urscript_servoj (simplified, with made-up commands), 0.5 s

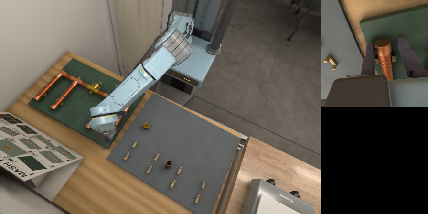R joints -19 57 -39 81 26 60 -47, 680 -28 39, 9 -2 -100, -1 -100 1, 37. Torso joints 536. Base. Camera 873 254 883, -45 -17 -88, -46 89 7
servoj([-0.3386, 0.9880, -0.6890, 1.4199, 0.4452, 1.0541, -0.8172])
rq_move(125)
set_torso([0.536])
set_base([0.000, 0.000, 0.0000])

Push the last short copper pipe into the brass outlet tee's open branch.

servoj([-0.3651, 0.9878, -0.7364, 1.3119, 0.3043, 1.2831, -0.7113])
rq_move(114)
